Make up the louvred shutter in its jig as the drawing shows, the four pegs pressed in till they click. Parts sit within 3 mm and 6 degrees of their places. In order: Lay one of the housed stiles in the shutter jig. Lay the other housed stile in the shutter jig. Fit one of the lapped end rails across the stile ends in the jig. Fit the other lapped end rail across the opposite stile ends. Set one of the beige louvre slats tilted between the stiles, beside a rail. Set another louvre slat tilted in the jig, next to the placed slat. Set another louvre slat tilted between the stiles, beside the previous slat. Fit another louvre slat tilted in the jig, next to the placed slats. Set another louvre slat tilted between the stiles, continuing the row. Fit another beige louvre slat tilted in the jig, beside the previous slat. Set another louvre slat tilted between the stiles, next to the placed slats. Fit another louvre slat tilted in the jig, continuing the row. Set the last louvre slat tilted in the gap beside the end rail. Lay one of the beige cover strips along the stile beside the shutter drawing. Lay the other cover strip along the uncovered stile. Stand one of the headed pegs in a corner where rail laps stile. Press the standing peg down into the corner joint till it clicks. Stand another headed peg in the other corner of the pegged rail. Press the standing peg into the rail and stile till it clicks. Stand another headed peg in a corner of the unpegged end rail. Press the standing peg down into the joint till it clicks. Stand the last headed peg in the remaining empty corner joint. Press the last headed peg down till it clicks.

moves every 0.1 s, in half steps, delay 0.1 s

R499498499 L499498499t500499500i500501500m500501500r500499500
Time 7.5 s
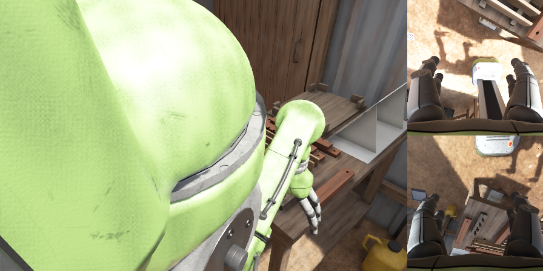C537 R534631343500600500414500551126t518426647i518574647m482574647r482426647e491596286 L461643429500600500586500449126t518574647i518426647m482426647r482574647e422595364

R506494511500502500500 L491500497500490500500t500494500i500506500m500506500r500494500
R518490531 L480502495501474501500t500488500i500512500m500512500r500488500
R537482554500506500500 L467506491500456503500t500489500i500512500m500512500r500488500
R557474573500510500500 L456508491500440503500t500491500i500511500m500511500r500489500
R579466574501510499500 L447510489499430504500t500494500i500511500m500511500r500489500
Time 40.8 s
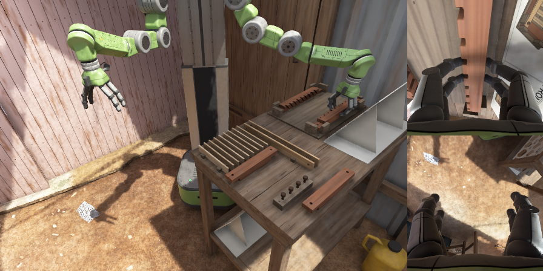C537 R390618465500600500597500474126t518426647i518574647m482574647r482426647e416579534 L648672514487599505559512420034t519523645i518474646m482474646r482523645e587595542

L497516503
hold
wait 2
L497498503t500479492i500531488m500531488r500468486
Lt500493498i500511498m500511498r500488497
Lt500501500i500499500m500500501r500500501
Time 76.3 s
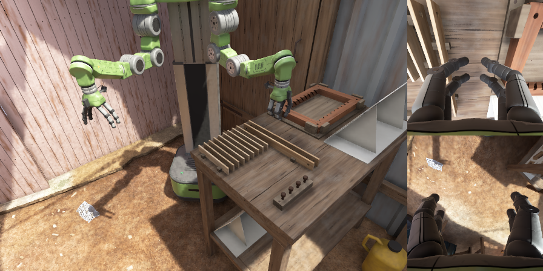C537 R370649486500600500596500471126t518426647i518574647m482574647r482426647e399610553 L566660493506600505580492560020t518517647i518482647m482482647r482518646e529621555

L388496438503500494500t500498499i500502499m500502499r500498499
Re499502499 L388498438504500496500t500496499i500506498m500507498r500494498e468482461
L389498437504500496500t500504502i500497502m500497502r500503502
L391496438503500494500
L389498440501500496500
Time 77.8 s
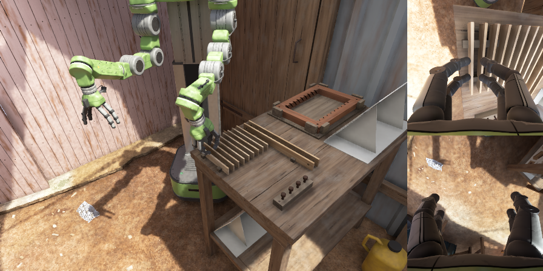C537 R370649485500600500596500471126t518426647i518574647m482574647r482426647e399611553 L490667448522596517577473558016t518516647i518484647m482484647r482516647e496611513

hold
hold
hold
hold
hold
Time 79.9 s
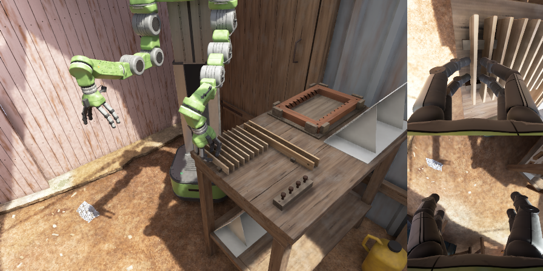C537 R370649486500600500596500471126t518426647i518574647m482574647r482426647e399611553 L491674448521596515577474558015t518515647i518484647m482484647r482515647e497616514

L503500503t500494500m500505500r500495500
L502500504t500494500i500506500m500506500r500495500
L502502504t500494500i500503500m500506500r500495500
Lt500499500i500501500m500501500r500494500
Lt500492496i500511495m500510496r500491496
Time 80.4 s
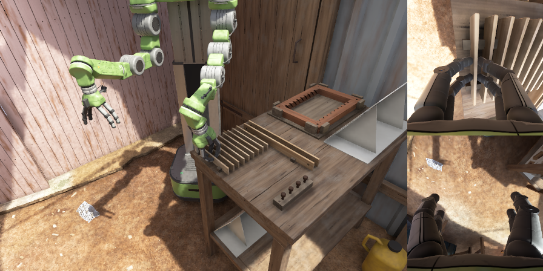C537 R370649486500600500596500471126t518426647i518574647m482574647r482426647e399611553 L491675448521597515577474558005t519509648i518489648m482489648r482510648e497616514

Lt500481490i500527486m500525486r500476486
L504498504t500472482i500539473m500538474r500464474
L504488504t500471481i500541471m500540471r500462472
L504466504
L507444507m500539472
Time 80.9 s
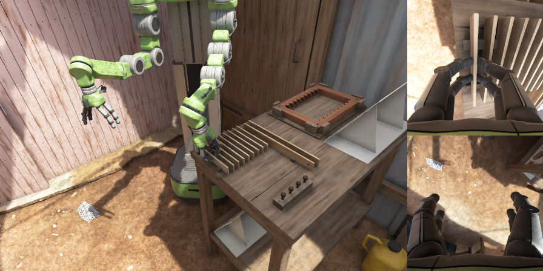C537 R370649485500600500596500471126t518426647i518574647m482574647r482426647e399611553 L491672448521597515578474558000t519507646i518490646m482491646r482507646e498616514

L525424518503500497500
L546420533504500496500i500541471r500464474
L576446550504500493500
L598480565507500490500
L610496573510500490500
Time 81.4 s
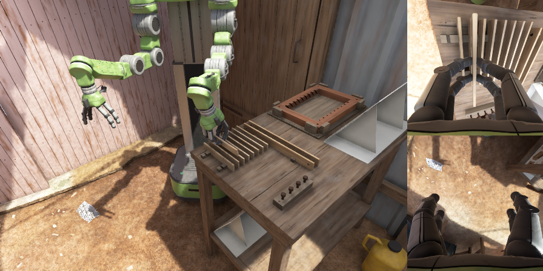C537 R370649486500600500596500471126t518426647i518574647m482574647r482426647e399611553 L506658458525595517576470557000t519506646i518490646m482491646r482507645e504610523

L613498573510500490500
L610498573507498490500
L608498572508498488500
L608498572508500488500
L610500573510500490500
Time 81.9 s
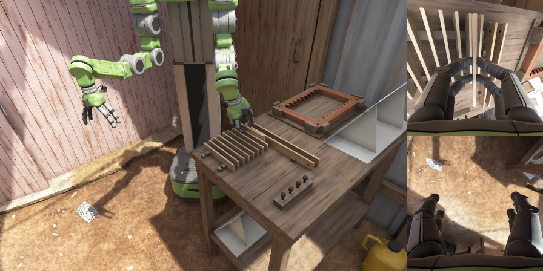C537 R370649486500600500596500471126t518426647i518574647m482574647r482426647e399611553 L535657477533592522574461555000t519506646i518490646m482491646r482507645e515612540

Re500502497 L611500572510500490500e528498549
L610500570508500488500e525508546
L610498570508500488500
L610500573507500490500
L611496572507500490500
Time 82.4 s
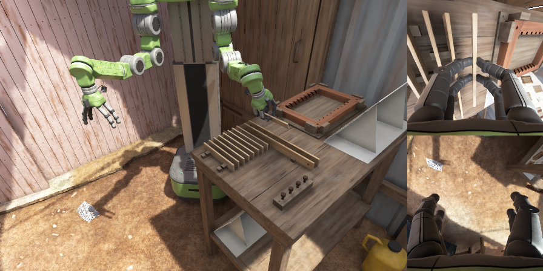C537 R370649486500600500596500471126t518426647i518574647m482574647r482426647e399611553 L564657496540588527570452552000t519506646i518490646m482491646r482507645e522615553

L610498573508500488500
L610498570507500487500
L610500570505500489500
L610498573507500490500
L610498573508500488500
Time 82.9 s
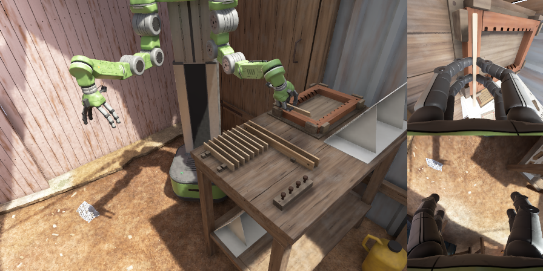C537 R370649486500600500596500471126t518426647i518574647m482574647r482426647e399611553 L593657515547582532566443549000t519506646i518490646m482491646r482507645e527620561

L610498573507500487500
L610498570505502489500t500474483r500464475
L608498572505502489500
L608498572505500489500
L610498573505500489500
